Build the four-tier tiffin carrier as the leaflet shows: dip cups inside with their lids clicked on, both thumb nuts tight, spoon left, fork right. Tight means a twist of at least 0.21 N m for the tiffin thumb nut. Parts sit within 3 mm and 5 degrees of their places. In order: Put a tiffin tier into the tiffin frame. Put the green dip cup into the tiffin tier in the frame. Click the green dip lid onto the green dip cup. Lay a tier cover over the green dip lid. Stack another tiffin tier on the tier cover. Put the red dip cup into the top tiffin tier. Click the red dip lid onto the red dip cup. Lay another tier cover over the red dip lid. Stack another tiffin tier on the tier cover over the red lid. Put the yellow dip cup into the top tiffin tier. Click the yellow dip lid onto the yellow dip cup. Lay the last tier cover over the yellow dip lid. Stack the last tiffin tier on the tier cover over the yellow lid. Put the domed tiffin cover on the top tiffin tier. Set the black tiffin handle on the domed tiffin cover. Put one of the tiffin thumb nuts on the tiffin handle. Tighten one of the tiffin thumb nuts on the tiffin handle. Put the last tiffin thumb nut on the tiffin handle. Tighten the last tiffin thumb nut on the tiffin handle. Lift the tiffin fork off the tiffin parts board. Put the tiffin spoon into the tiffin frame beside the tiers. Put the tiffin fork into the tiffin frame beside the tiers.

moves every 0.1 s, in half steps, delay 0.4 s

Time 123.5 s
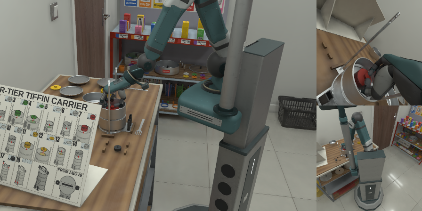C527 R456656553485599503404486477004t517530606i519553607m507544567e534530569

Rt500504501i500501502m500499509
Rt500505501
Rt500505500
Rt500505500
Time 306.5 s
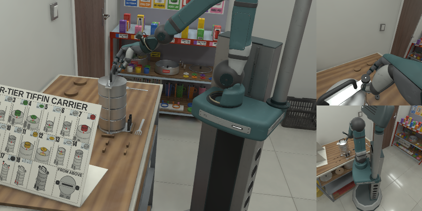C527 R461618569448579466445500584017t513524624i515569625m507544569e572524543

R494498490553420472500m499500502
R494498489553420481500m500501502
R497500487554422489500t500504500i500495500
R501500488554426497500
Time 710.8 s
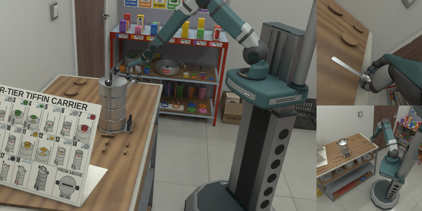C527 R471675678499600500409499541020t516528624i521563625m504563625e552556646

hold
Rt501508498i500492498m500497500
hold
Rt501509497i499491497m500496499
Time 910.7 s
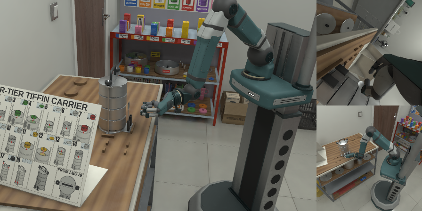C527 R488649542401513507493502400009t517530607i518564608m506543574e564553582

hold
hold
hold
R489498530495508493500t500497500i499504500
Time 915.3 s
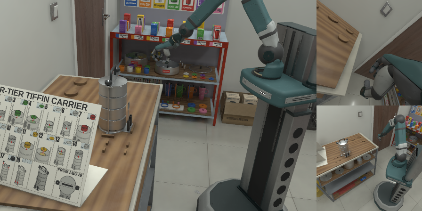C527 R507650681494600503410493543015t517526606i517568608m506543574e594537644

R502498500 B462498558
B457497564
B454497568
B451497572
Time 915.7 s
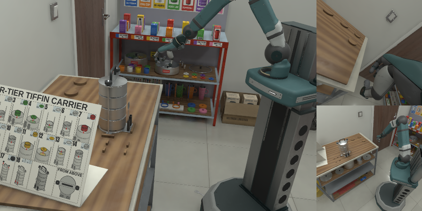C527 R510650672493600503406493535015t517526606i517568608m506543574e600537643

R500500500 B448496577
B445496581
B443496583
B443495585
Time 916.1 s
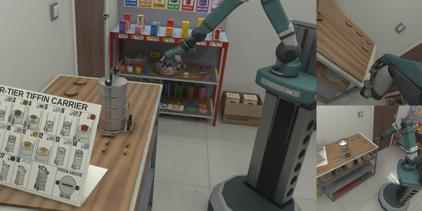C527 R520650655493600501402493517015t517526606i517568608m506543574e614537642

B442495587
B441495587
B441495586
B442495586
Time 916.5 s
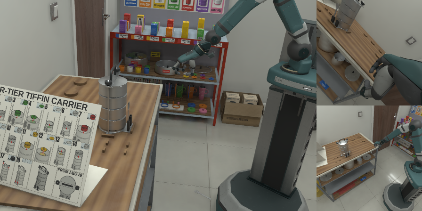C527 R540650634493600499401493491015t517526606i517568608m506543574e636537647

B443495584
B444495582
B447495579
B449496574
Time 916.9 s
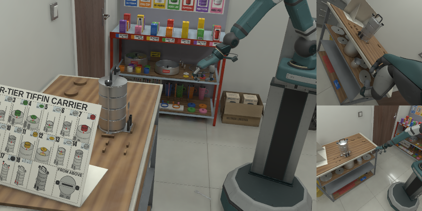C527 R560650621493600498405493469015t517526606i517568608m506543574e649537654

B452496569
B455497565
B459497561
R500500500 B463497554
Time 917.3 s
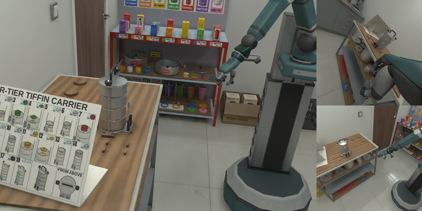C527 R588650611494600496417493445015t517526606i517568608m506543574e666537668

B467498548
B472498539
R498500500 B478498532
B483499525
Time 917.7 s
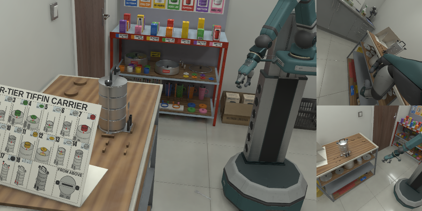C527 R606650610495600495427493432015t517526606i517568608m506543574e672537677

B487499517
R498500500 B492499510
B496499505
B494499502
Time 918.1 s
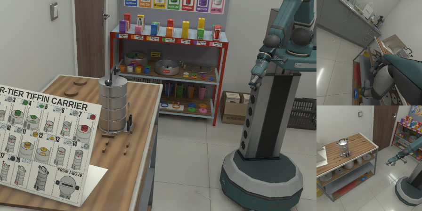C527 R620650610495600494436493423015t517526606i517568608m506543574e677537685

B485499502
B475499500
B465499496
B456500493
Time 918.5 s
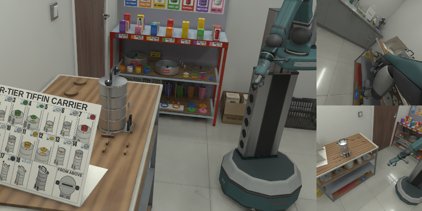C527 R622650612495600494439493421015t517526606i517568608m506543574e678537688

B449500492
B442500492
B437501493
B433501493
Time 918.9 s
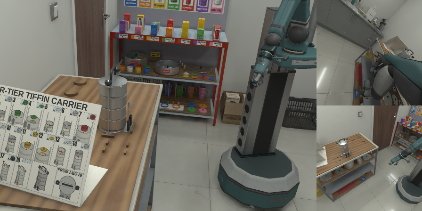C527 R622650621495600494440493420015t517526606i517568608m506543574e675537702

R500500502 B430501495
B427501496
B426501496
B427501497
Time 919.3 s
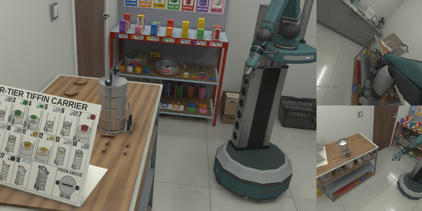C527 R617650642495600494440493420015t517526606i517568608m506543574e671537720

B430502498
B434502498
B439501500
B444501503
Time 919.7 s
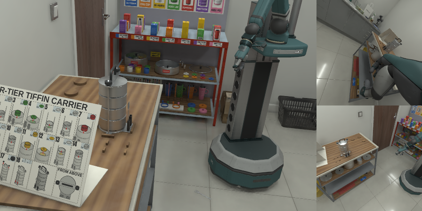C527 R610650672495600494439493421015t517526606i517568608m506543574e664537749

B451501502
B459501501
B469501502
B478501502
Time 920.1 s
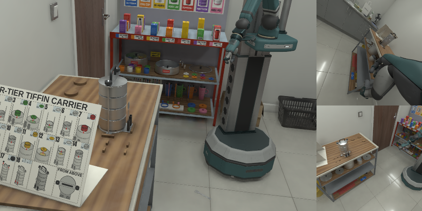C527 R603650699495600494439493421015t517526606i517568608m506543574e658537776

B487501502
hold
hold
hold
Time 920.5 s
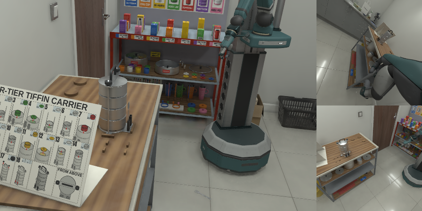C527 R599650717495600494439493421015t517526606i517568608m506543574e654537795

hold
hold
B500500500
R500506498
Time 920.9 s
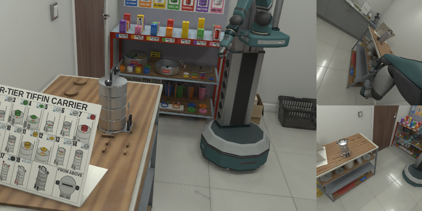C527 R600650719495600494439493421015t517526606i517568608m506543574e654537796

R500512500e500512500
R500520500e502522502
R500526500e502528502
R500530500e502532500
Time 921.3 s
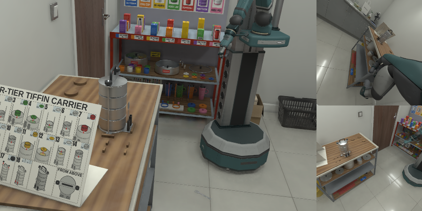C527 R600650719495600494439493421015t517526606i517568608m506543574e654537796

R500538500e500538500
R500546500e500544500
R500550500e498548498
R500556500e497550495
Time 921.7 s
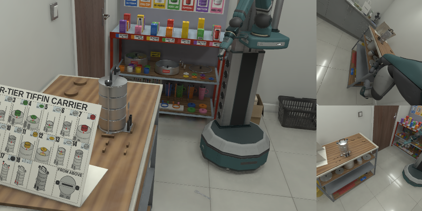C527 R600654719495600494439493421015t517526606i517568608m506543574e654540796

R500552500e497548497
R500548500e498546498
R500542500e500542500
R500542502e500542500
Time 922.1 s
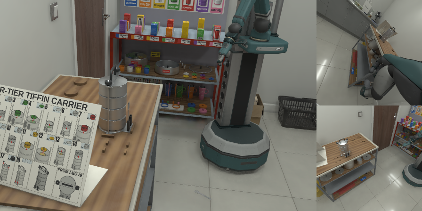C527 R600664719495600494439493421015t517526606i517568608m506543574e654552795

R500540500e502542502
R500546500e500544500
R500544500e500544500
R500544500e500544500
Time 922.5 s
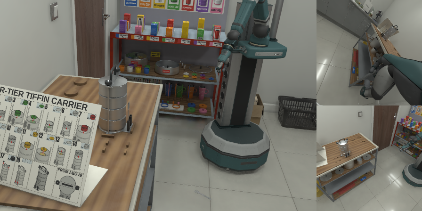C527 R600673719495600494439493421015t517526606i517568608m506543574e653559795

R500542500e502544502
R502544500e500544500
R500544500e500542500
R500542500e500542500
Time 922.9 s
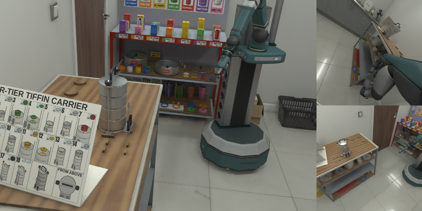C527 R600682719495600494439493421015t517526606i517568608m506543574e653568795

R500542500e500542500
R500540500e500542500
R500542500e500542500
R500542500e500542500
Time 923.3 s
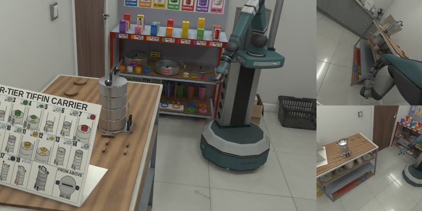C527 R600693719495600494439493421015t517526606i517568608m506543574e653579795

R500542500e500542500
R500540500e502542502
R500544500e500544500
R500544500e500544500
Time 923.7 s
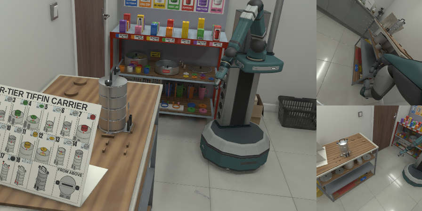C527 R600700719495600494439493421015t517526606i517568608m506543574e653586795

R500546500e500544500
R500542500e502544502
R500542502e500544502
R500544500e500544500
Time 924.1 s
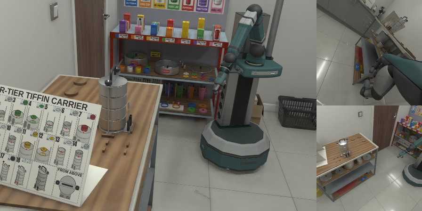C527 R600710719495600494439493421015t517526606i517568608m506543574e653597795

R500546500e498544498
R500542500e500542500
R500540500e500542502
R500542500e500544500
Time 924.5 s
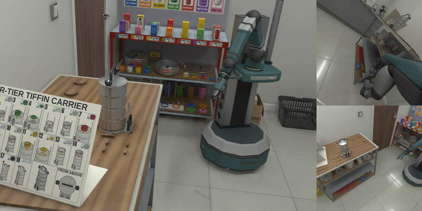C527 R600719719495600494439493421015t517526606i517568608m506543574e653606795

R500544500e500544500
R500544500e500544500
R500544500e500544500
R500542500e500544500
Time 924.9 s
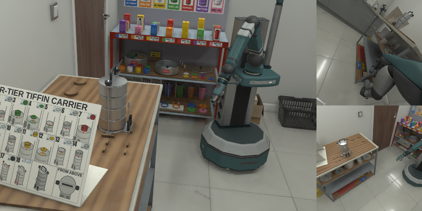C527 R600727719495600494439493421015t517526606i517568608m506543574e653613795

R500544500e500544500
R500542500e500544500
R500540500e502542502
R500534500e503540505
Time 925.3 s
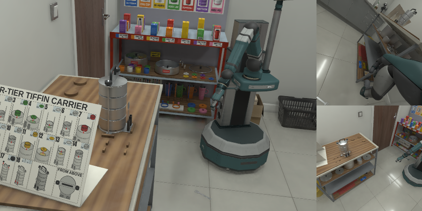C527 R600737719495600494439493421015t517526606i517568608m506543574e653624795

R500528500e503536505
R500522500e502526502
R500514500e500516500
R500508500
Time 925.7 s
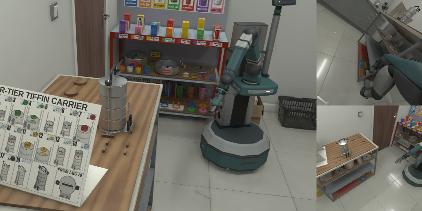C527 R600745719495600494439493421015t517526606i517568608m506543574e654631795

hold
hold
hold
R500502500
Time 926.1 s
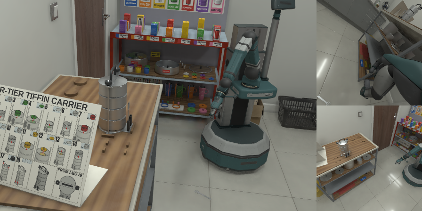C527 R600749719495600494439493421015t517526606i517568608m506543574e654636796

R500508500e500508500
R500518500e500520500
R500530500e500532500
R500540500e500540500
R500550500e498546498
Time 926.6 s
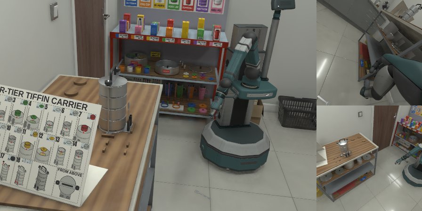C527 R600750719495600494439493421015t517526606i517568608m506543574e654636796

R500556502e497548495
R500552502e497546495
R500544500e498544500
R500540500e500542500
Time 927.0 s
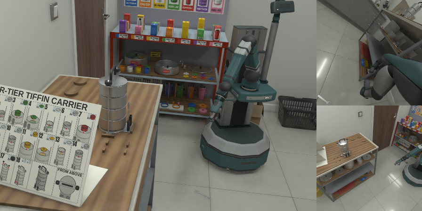C527 R600757719495600494439493421015t517526606i517568608m506543574e654642796

R500542500e500542500
R500542500e500542500
R500542500e500544500
R500544500e500544500
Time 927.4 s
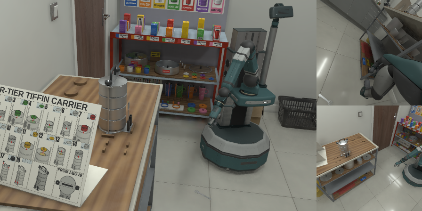C527 R600768719495600494439493421015t517526606i517568608m506543574e654654795

R500544500e500544500
R500542500e500544500
R500540500e500542500
R500542500e500542500
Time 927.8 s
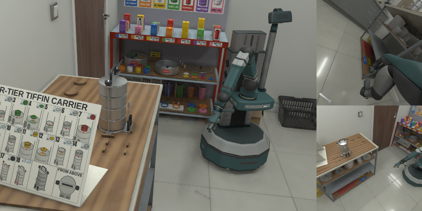C527 R600776719495600494439493421015t517526606i517568608m506543574e653661795

R500544500e500544500
R500544500e500544500
R500542500e500544500
R500542500e500542500
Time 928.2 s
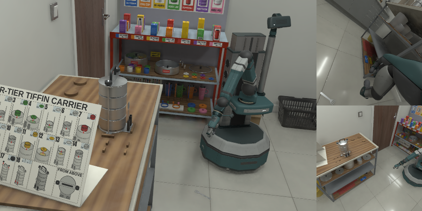C527 R600785719495600494439493421015t517526606i517568608m506543574e654669795

R500540500e502542502
R500532500e505540505
R500520500e505528505
R500510500
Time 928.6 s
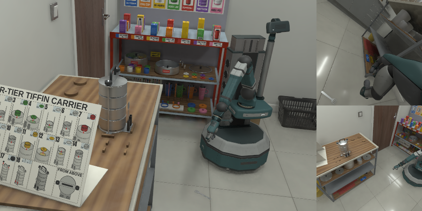C527 R600794719495600494439493421015t517526606i517568608m506543574e653679795

hold
hold
hold
hold
